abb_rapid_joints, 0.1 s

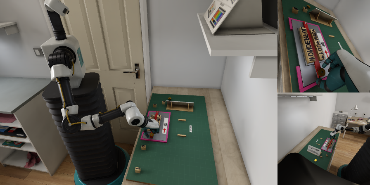R joints 1 35 102 48 -65 -20, 447 -358 47, 1 0 -100, 90 43 1, 20, tips 15 22 124, 15 71 125, 6 43 74, -10 40 66, -21 39 59. Torso joints 459. Base. Camera 355 -1086 789, 5 85 -52, 99 -11 -9
MoveAbsJ [1.1,35.5,102.2,48.0,-65.3,-19.9], vmax, fine, tool0;
g_MoveTo 20.2;
Set_thumb [15.0,22.1,124.2];
Set_index [15.1,71.3,125.1];
Set_middle [6.1,43.3,74.1];
Set_ring [-9.7,40.4,65.5];
Set_little [-21.4,38.7,59.5];
Set_torso [458.6];
Set_base [0.0,0.0,0.0];

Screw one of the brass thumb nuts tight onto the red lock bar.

MoveAbsJ [0.4,36.1,102.7,48.4,-64.9,-19.6], vmax, fine, tool0;
g_MoveTo 16.8;
Set_thumb [15.0,25.1,124.2];
Set_index [15.0,69.1,125.0];
Set_middle [6.0,44.3,74.1];
Set_ring [-9.8,40.3,65.4];
Set_little [-21.4,39.7,59.5];
